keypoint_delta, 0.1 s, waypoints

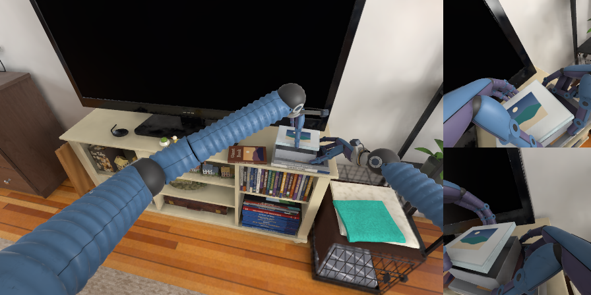R 337 603 661, -82 50 28, 33 0 95, 67, tips 16 -15 142, 16 97 142, 7 36 67, -9 36 58. L 271 533 681, 17 99 -5, -31 1 -95, 106, tips 14 17 142, 23 -104 142, 6 -104 142, -11 -104 137. Camera 652, -3 65 76, 100 4 0

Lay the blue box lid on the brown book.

R500501499504501516494500487t499509502i500490501m500500501r500500500 L501495501505499512494501485t500486503i500508501m500505500r500503500
